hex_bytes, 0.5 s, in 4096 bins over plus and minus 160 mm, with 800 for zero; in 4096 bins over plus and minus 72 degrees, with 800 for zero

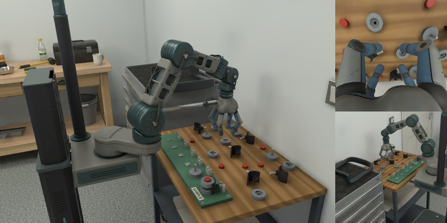R 244 609 1221, -1 100 0, 52 0 85, 61, tips 0 -40 157, 40 0 157, 0 40 157, -40 0 157. Base. Camera 714, -1 39 92, 100 3 0

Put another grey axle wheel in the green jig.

7B8DCE8948008008009D3800800800800800800800800800800800800800800800
